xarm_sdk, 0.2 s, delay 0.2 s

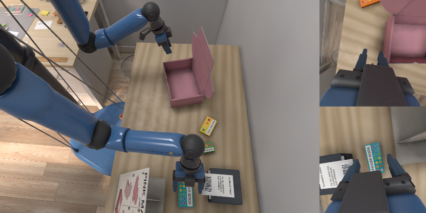R 493 -397 810, -4 -47 -88, -100 8 0, 82. L 444 257 852, 31 0 -95, 0 -100 0, 34. Base. Camera 430 -447 1591, -4 45 -89, 100 -1 -5
right.set_servo_cartesian([493.0, -397.3, 810.2, 179.9, -28.0, -94.5])
right.set_gripper_position(737)
left.set_servo_cartesian([444.4, 257.1, 851.6, 179.9, -18.0, 0.1])
left.set_gripper_position(304)
base.move(0.0, 0.0, 0.0)

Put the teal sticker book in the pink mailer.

right.set_servo_cartesian([491.3, -395.7, 765.3, 180.2, -28.0, -92.3])
left.set_servo_cartesian([444.3, 257.0, 851.4, 179.9, -18.0, 0.1])
base.move(-0.1, 0.0, 0.0)
